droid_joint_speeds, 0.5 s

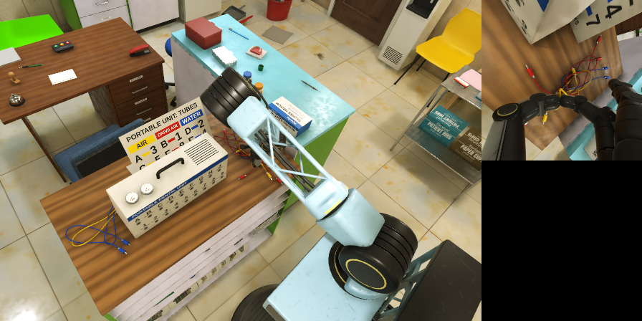R joints -6 70 -39 115 -47 -41 83, 665 -293 155, 44 -14 -89, 70 -57 43, 0, tips 0 -14 158, 30 93 177, 0 5 162, -30 94 176. Torso joints 870. Base. Camera 148 449 1303, 36 -47 -80, -70 -71 9

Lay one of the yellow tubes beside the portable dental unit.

[-0.01, 0.17, 0.10, 0.02, 0.14, -0.07, -0.01, 1.00, 0.000, 0.000, 0.000, 0.000, 0.000, 0.000, 0.000, 0.000, 0.000, 0.000, 0.000, 0.000, 0.000, 0.000, 0.000, 0.000]
